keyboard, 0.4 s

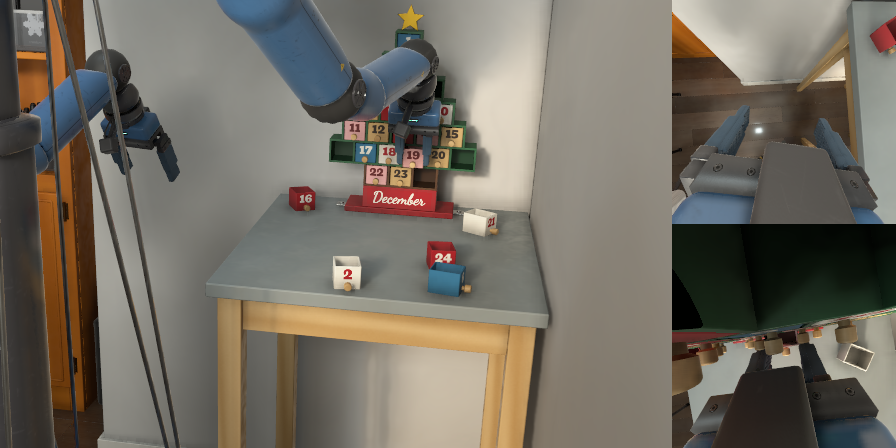R 165 370 1657, 7 88 46, 99 0 -15, 40. L -336 396 1578, 19 87 46, 92 0 -38, 94. Base. Camera 1259, 1 30 95, 100 -4 0

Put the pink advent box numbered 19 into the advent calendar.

R> z16
